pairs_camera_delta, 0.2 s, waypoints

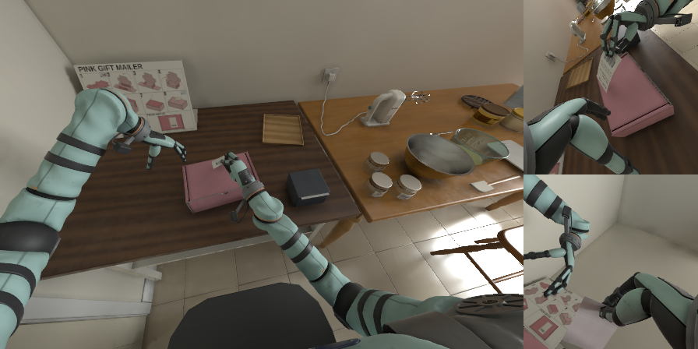R -112 -38 533, -62 -36 70, -10 -85 -52, 0, tips 12 34 104, 18 42 105, 3 46 105. L -291 -37 538, -23 71 67, -76 29 -58, 81, tips 13 11 103, 18 -89 104, 3 -89 105. Base. Head -11 43. Camera 580, 3 -61 -79

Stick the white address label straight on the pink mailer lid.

R: position x=+0 y=+1 z=+5 rotation rx=-1.6 ry=-0.2 rz=+2.5 grip=+1 thumb thumb_x=+1 thumb_y=+7 thumb_z=-2 index index_x=-1 index_y=-6 index_z=-3 middle middle_x=+0 middle_y=-1 middle_z=+0 | L: position x=+0 y=+0 z=+0 thumb thumb_x=+0 thumb_y=-1 thumb_z=+0 index index_x=+0 index_y=+0 index_z=+0 middle middle_x=+0 middle_y=+0 middle_z=+0 | base forward=+0 left=+0 turn_left=+0.0 | head pan=+0.1 tilt=+0.0
